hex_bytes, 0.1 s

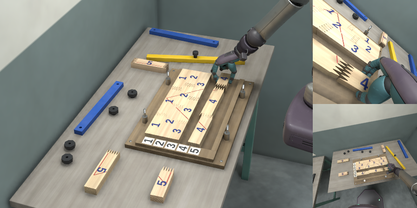R 253 1115 1703, 0 100 -1, -94 1 35, 35, tips 15 20 124, 24 71 125, 6 71 125, -10 42 56, -22 42 51. Base. Camera 1148, -1 59 81, 100 2 0

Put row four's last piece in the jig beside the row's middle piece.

83E8057FA800800800C94800800800800800800800800800800800800800800800800800800
